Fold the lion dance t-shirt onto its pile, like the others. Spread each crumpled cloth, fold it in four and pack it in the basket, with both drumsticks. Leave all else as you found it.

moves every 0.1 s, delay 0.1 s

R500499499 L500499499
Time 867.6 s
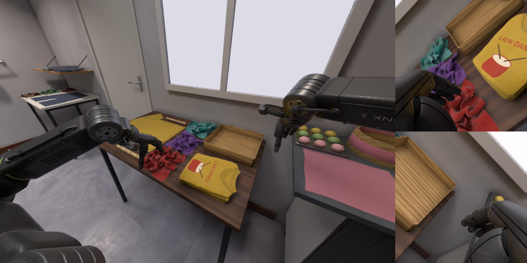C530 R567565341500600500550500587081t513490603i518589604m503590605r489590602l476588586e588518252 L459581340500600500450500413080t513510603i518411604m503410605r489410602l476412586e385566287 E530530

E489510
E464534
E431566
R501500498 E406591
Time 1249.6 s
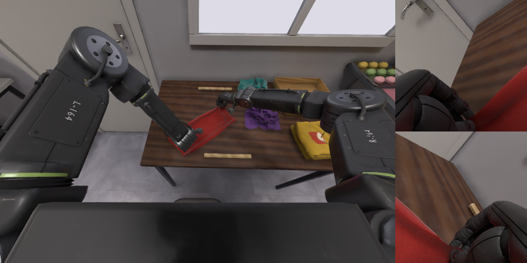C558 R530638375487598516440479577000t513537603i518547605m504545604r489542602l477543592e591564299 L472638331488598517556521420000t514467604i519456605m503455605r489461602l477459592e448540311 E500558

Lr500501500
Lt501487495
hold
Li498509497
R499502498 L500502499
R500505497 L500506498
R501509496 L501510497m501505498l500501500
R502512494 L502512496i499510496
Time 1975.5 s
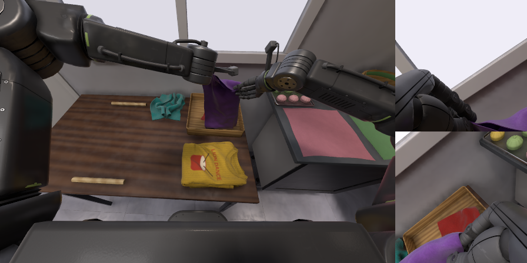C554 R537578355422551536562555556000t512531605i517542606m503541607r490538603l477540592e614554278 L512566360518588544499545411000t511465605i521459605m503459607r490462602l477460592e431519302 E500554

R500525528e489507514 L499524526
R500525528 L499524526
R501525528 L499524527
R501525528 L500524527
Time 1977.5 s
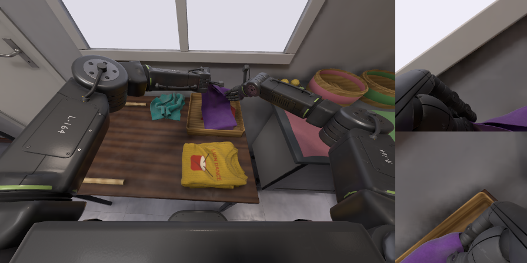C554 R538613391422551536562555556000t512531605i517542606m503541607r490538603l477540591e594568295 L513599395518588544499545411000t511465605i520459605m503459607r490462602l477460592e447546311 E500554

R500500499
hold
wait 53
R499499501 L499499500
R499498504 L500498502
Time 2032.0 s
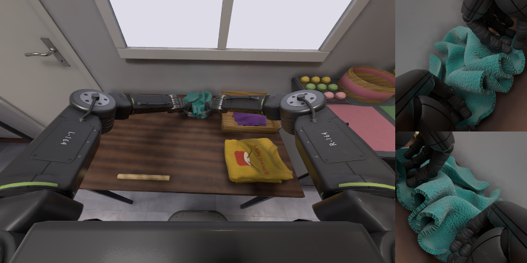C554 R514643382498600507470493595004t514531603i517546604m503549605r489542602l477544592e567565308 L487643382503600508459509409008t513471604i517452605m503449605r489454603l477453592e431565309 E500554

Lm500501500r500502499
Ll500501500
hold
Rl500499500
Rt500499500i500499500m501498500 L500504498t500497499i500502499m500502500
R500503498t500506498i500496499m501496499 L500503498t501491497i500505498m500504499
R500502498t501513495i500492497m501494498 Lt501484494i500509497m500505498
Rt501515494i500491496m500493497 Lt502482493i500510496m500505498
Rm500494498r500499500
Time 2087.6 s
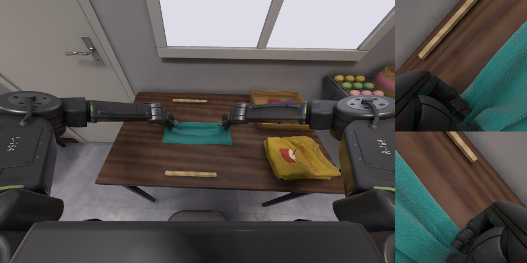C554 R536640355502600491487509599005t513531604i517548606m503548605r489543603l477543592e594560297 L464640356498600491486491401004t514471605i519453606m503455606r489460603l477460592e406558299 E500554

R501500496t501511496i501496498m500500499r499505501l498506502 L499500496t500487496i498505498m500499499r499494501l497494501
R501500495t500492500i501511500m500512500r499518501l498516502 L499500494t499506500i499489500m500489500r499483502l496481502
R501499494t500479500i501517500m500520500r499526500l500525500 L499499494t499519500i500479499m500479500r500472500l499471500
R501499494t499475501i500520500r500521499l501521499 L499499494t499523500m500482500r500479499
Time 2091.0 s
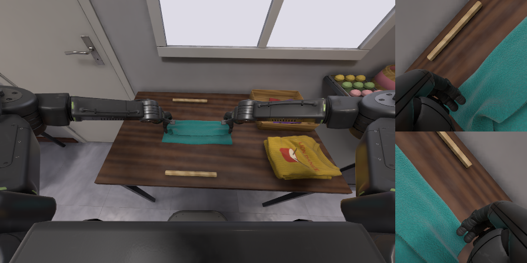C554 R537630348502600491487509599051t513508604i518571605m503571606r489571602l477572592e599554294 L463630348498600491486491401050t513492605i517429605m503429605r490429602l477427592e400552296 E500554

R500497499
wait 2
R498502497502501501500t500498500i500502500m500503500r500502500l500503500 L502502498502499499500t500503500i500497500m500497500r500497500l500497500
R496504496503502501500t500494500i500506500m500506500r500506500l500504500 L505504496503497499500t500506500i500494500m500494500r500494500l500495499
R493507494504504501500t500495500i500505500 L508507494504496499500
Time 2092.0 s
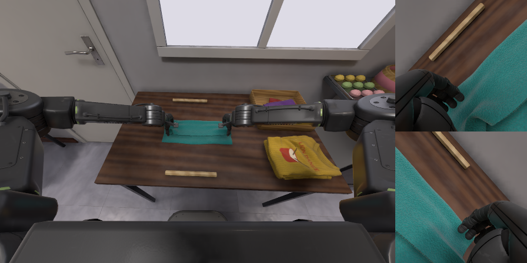C554 R534632346500600496491504600061t513502604i518576606m503576606r489577602l477578591e599557294 L466632347499600496491496401061t513498605i517423605m503424605r490423602l477425592e401555296 E500554

R489511491507506501500e491513505 L513511492506494499500
R490510492506505501500 L512510493506495499500
R491508493505505500500 L510508494505495499500
hold
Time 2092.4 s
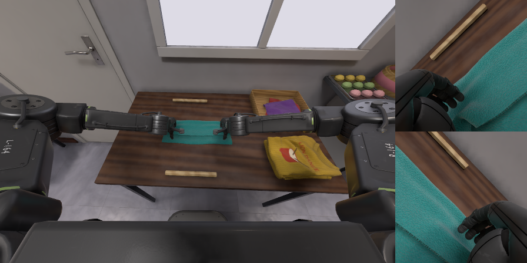C554 R531636344500600503498497600062t513502604i518576606m503576606r489577602l477578590e597561295 L470636345500600503497503400062t513498605i517423605m503424605r490423602l477425592e403560298 E500554

R497502497502502500500 L504503497
hold
hold
hold
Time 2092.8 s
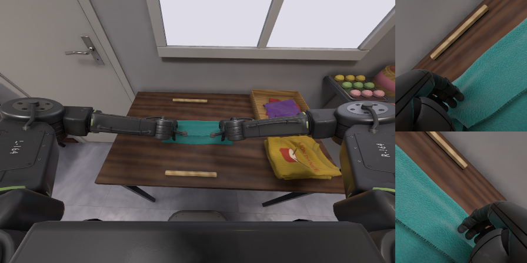C554 R530637343500600506500494600062t513502604i518576606m503576606r489577602l477578590e596563296 L471637344501600505500505400062t513498605i517423605m503424605r490423602l477425592e405562298 E500554

hold
R500505499 L500504499500500501500
R500509498 L500508499e505502503
R500513498499500500500 L500513499
R500514499 L499513499
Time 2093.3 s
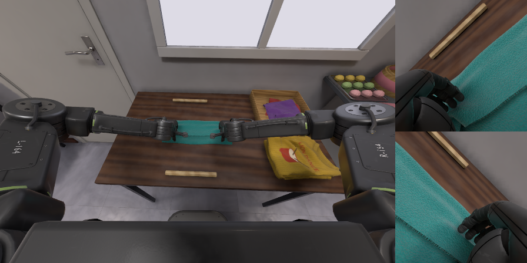C554 R530639343500600506500494600062t513502604i518576606m503576606r489577602l477578590e595563296 L472639344500600505500505400062t513498605i517423605m503424605r490423602l477425592e405562299 E500554

R500510499 L499510499500500501500
R499506499
hold
hold
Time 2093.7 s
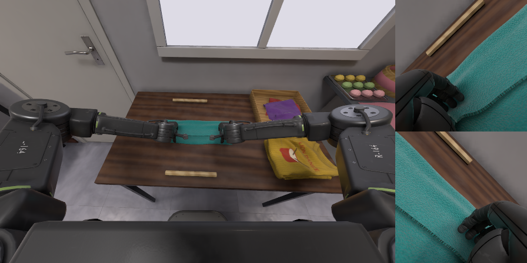C554 R529642343500600505501495600062t513502604i518576606m503577606r489577602l477578590e595565296 L471642344499600505500505400062t513498605i517423605m503423605r490423602l477425592e406564299 E500554

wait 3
R500500499m501500499 L500500499
L500501499m501500500
R500501499
L500501500
R500501499 L500501500
hold
R500501500i500501500m500500501 L500501499
Li500501500
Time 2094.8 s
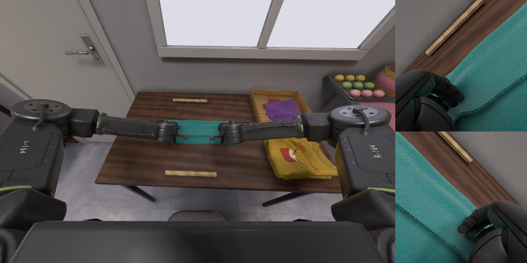C554 R529642343500600505501495600062t513502604i518576605m504577605r489577602l477578590e594566296 L471642344499600505500505400062t513498605i517423605m504423605r490423602l477425591e407564300 E500554

R500501500 L500501499
hold
Ri500500499 L500502500t500501499m500500499
R500501499m499500500
Rt500499500
Rt500499501 L500501499
Lm500500501
Ri500500501 Li501500500
Rm500501500 Lt501499501
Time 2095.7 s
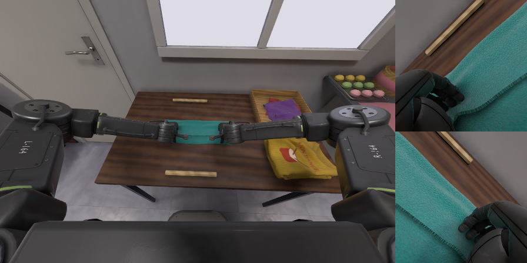C554 R529642343500600505500495600062t513502605i518577605m503576605r489577602l477578590e594566296 L472642345499600505500505400062t512499604i517423605m504423604r490423602l477424591e407564300 E500554

Rt500503499i500491500m500494500r500495500l500490501 Lt500492501i500506500m500506501r500506500l500506500
R500502497501500499500t500508499i500488500m500489500r500489500l500485501 L500501497t500487500i500512500m500512500r500512500l500511500
R500502496t500509499i500488500m500488500r500488500l500486501 L500502496t500488500i500512500m500512500r500512500l500512500
R500501494t500511500i500488500m500488500r500488500l500494500 L499502495t500489500i500512500m500512500r500512500l500509500
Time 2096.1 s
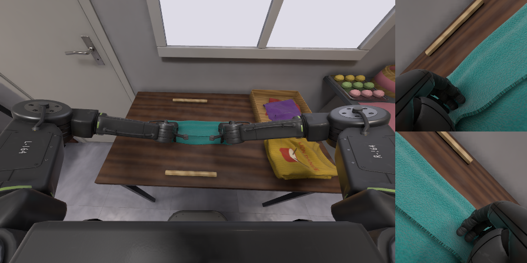C554 R529642343500600505500495600051t512506604i518569605m503570605r489570602l477566592e594566296 L472642344499600505500505400048t512491604i518430605m503431605r490431602l477433592e407564300 E500554

R501501494500500500500t500512500i500495500m500493500r500495500l500496500 L499502494t501500500i500502500m500501500r500505500l500501500
R501502494t500510500i500495500m500495500r500495500 L499502494t501489498i500506499m500503499r500504500l500501500
R501502494t500503500i500496500m500496500r500496500 L500502493t502477495i499512498m500506499r500503500l500502500
R500502494t500504500 L500502493t503471491i499517496m500509498
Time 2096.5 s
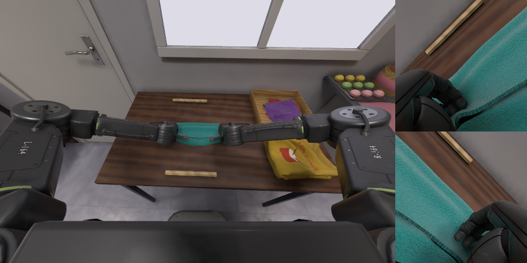C554 R529642342500600506500494600033t512517604i518562605m503562605r489562602l477561592e595566296 L471642343499600506500506400036t513485604i518435605m503436605r490438602l477437592e406565299 E500554

R500502493t501505499i500496499r500495500l500496500 L500502494t502477492i499515497m500509499r500505500l500504500
R500502493t501517496i500491498m501495499r500495500 L500502494500500500500t501488495i500511497m500508498r500507500l500506500
R500502493t502525492i500486497m501492498l500496500 L500501494t500496499i500507499m500505500l500506500
R500502493t501518494i500489497r500497500l500497500 L499502493t499500501i500505500r500505500l500505500
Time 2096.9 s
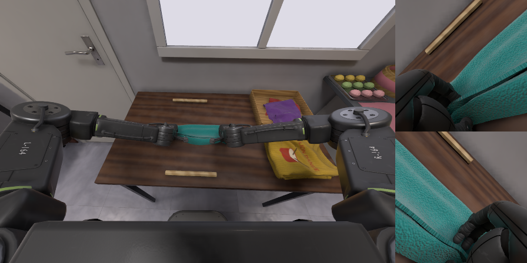C554 R529642340500600506500494600017t513528603i518556604m503558605r489556602l477557592e595567295 L472642342499600506500506400005t515464600i517446604m503445604r490445602l477443592e406565299 E500554

R500502493t501506498i500494498r500497500l500496500 L499502493t499503502i500504500m500502501l500504500
R500502493t500500501i499495499m500497500r500496500l500496500 L499502493t499504502i500503500r500504500l500503500
Rt500497501i499497500m500498500 Lt499504502m500502500l500503500
Rt499496501i500498500m500499500 L500503496t499504502i500502500r500503500
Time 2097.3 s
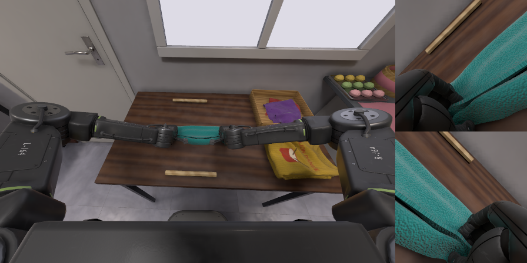C554 R529642339500600506500494600009t514533601i518554604m504555604r489552602l477553592e596567295 L471642340499600506500506400008t514467602i517446605m503446605r489448602l477447592e405565299 E500554

R500502497t500497501i500498500r500498500l500499500 L500503497t499504501i500501500
Rt500497501i500499500 Lt499503501r500502500l500501500
Rt500497502m500500501
Rt499497501 L499502498t499502500m500500501
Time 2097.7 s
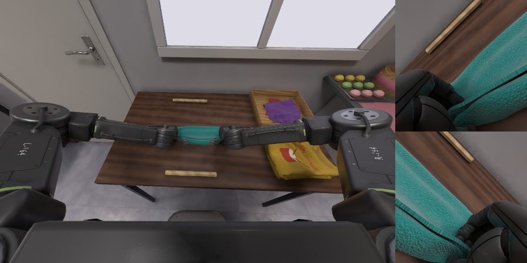C554 R529642338500600506500494600013t513528603i518554605m504554604r489550603l477552592e596567295 L472642340499600506500506400013t513473604i517447605m503447604r489450603l477450592e405565299 E500554

Rt499497501
Rr500498499l500499500 Lt500501500
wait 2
R500502497t500498500i500500501m500501500r501500500 L500502497t500501500i500499500m500499500
R500501496t500492501i500507501m500507501r500508501l500507502 L500502496t500507501i501493501m500492501r500492501l499493501
R500501494t500483501i500516501m500515501r500519501l498519502 L500502494t499517501i500484501m500483501r500483501l498480501
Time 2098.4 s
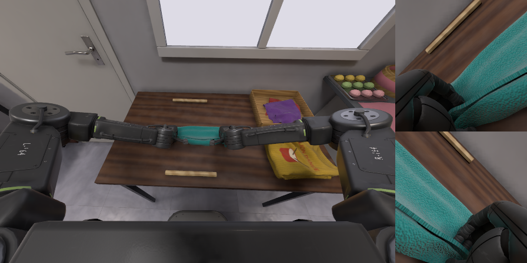C554 R529642338500600506500494600016t513526604i517554605m504554605r489549602l477551592e596567295 L471642340499600506500506400015t513475604i517446605m503447605r489451603l477450592e405565298 E500554

R500501494t500479501i500520500m500517501r500523500l500523499 L500501494t500521500i500480500m500484501r500479500l500476499
R500502495t500482500i500518499m500517500l501515498 L499502495i500481499m500482500r501483499l499482498
R501502495t500486498i500513498m500514499r500511499l502509497 L499502496i500485499m500485500r501487498l501491498
R501502495t500490499i500508499m500511499 L499501495t500503500i501490499m500487499r500493499
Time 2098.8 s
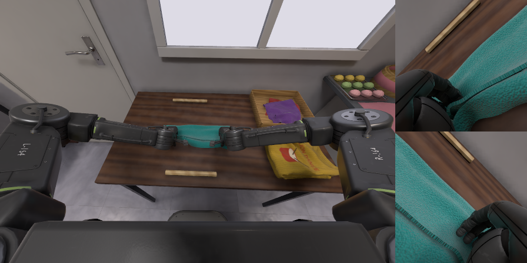C554 R529642337500600506500494600052t513507605i517573606m504571605r489571603l476571593e596567295 L472642338499600506500506400052t513494605i517428605m503431605r490430603l476426592e405566299 E500554

R501501494t500493498i500505499 L500501495l501498500
R500501494t500495499 L500501495r499500500
R500501494t500502500i500496500m500499500r500496500l499499500 L500500495i500500501r500501500
R500501494t500511501i500491501m500495500r500495500 L500500495i500502501m500500501
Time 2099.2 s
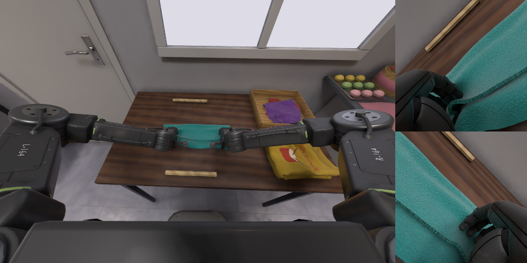C554 R529642336500600506500494600066t513501604i518580604m504580604r489576602l478574592e597568294 L471643337499600506500506400065t513497605i518419604m503419604r490423602l477423591e405566298 E500554

R500501494t501518501i500487502m500493501 L500500494t500495500i500506501m500501501r500504500l500501500
R500501494t501517500i500490501m500493501r500497500l499501499 L500500494t500488500i500510501m500505501
R500501495t501509499i500493500m500494500r500496500l499499499 L500501494t501480499i500514501m500507501
R500501495t500503499i500494499m500494500r500494500l500497499 L500501495t501482498i500513500m500508500r500503500l499500500
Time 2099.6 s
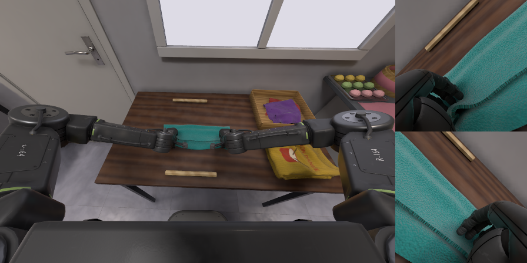C554 R529642334500600506500494600050t513512605i518572606m504576605r489572602l477570593e597568294 L471642336499600506500506400062t513495605i518420605m503419605r490425602l478426592e404566298 E500554

R500501495i500494500m500494500r500493500l500496498 L500501495t500491499m500507500r500506500l499502499
R500501495t499499500r500494500l500496498 Li500508499m500507499r500509500l499506499
Ri500497500m500496500r500495500l499497499 Lt500501500i500507499m500507500r500509500l499507499
Rr500496500l499497500 Lt500502500i500505500r500507500l500506499
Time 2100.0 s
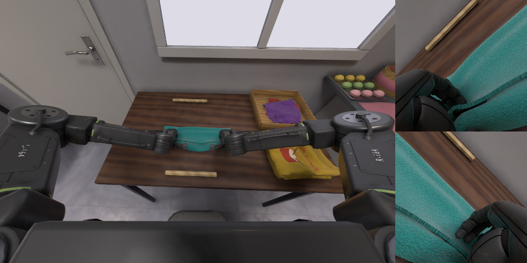C554 R529642333500600506500494600037t513518604i518566606m504569605r489564602l478564592e597568293 L471642334499600506500506400034t513477604i518432605m503429605r489431602l477431592e404566297 E500554

Rt500499500r500497500 Lt500503500r500505500l500504500
Ri500498500 Lm500502500r500504500l500503500
Rt500499500 Lt500502501
Rr500499500 Lt500502501
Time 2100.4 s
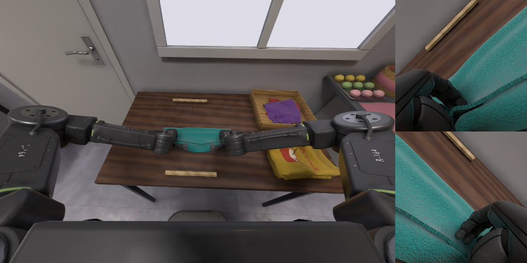C554 R529642333500600506500494600037t513516604i518565605m504567605r489560602l476562592e597568293 L471642334499600506500506400033t513480604i518435605m503434605r489439602l477438592e404567297 E500554

hold
Rt500499501 Ll500501500
R501497499l500499500 L499497498
R501492499499500500500i500499500 L499492499499500499500
R502486501498500500500m500499500r500499500 L498486500498500499500
R502481503498500500500i500499500r500499500e503485501 L498482502498500499500r500502500e494485499
R503480506497500500500t500499500i500501500m500499501r500501500l500503500 L497480504497501499500l500501500e495484499
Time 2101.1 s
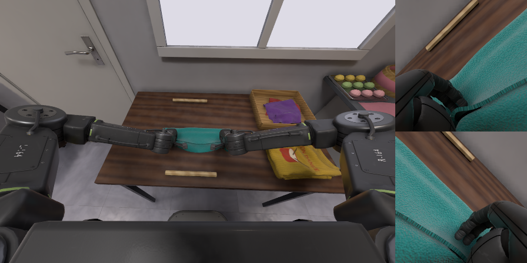C554 R530641333500600505500495600037t512515605i518564605m504566605r489560602l476561592e598567293 L471641334500600505500505400034t513482605i518436605m503435605r489440602l477439592e403565297 E500554

R505481508t500494500i500506500m500504501r500510500l501510500 L496481506e495484499
R507484512498500500500t500488500i500512500m500510500r500517500l501514500 L493484511497500500500t500506500i500497500m500499501r500492500l500493500e496486499
R509486516498500500500 L491486515t500511500i500491500m500494501r500487500l500487500e494487498
R509489520498500500500 L489489519498500500500t500514500i500488500m500490500r500488500l500484499e495488498
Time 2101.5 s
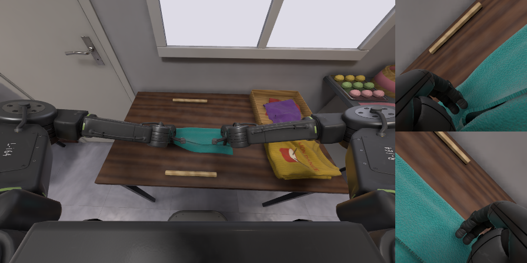C554 R531635335500600503500497600047t512510605i518569606m504570606r489568603l477571592e599563293 L470635336500600503499503400035t513483605i518436605m503434605r489440602l477438592e401561296 E500554

R511491523498500500500l500503499 L488491522498500500500r500489500l500490499
R510493523 L488493522
R510495522499500500500 L488495521
R508497516 L491497515
